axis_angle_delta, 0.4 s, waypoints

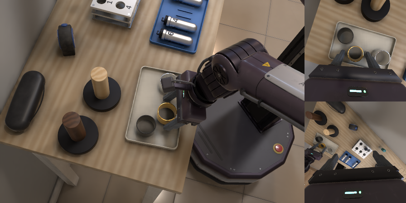R 508 -346 341, 0 0 -100, 0 -100 0, 110. L 461 -30 32, 34 -20 -92, -50 -86 0, 66. Camera 683 168 756, -25 -31 -92, -86 50 7

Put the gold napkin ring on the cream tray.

right position: 0.0 0.0 0.0; rotation: -0.09 -0.98 0.18 0.1
left position: -0.1 0.0 5.4; rotation: -0.64 -0.76 -0.12 0.2
